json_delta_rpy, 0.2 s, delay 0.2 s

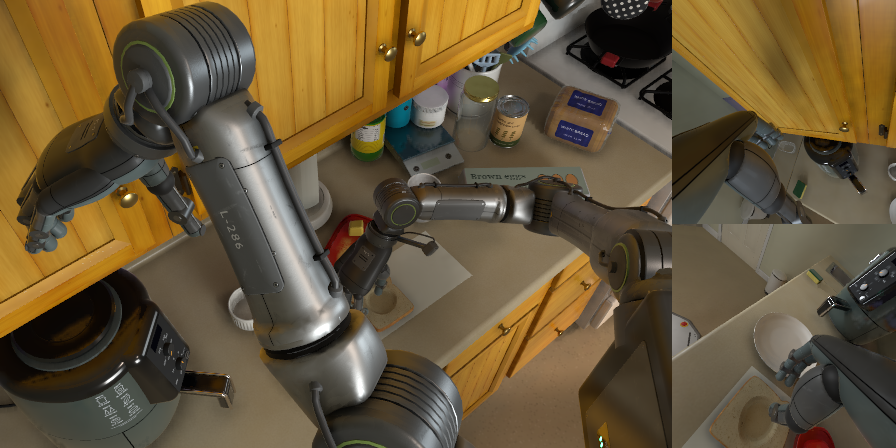R 463 -450 982, -10 -12 -99, 64 76 -16, 34, tips 18 30 148, 28 81 149, 7 82 149, -12 48 79, -25 46 71. L 709 -123 1639, -2 -1 -100, -100 0 2, 114, tips 18 13 147, 25 -124 148, 5 -125 149, -15 -125 145, -33 -123 122. Camera 459 249 2151, 6 -60 -80, -99 -10 0

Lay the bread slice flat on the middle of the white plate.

{"right": {"position": {"x": -1.4, "y": -1.4, "z": -7.0}, "rotation": {"roll": 1.6, "pitch": -1.3, "yaw": 0.0}, "grip": 0.29}}
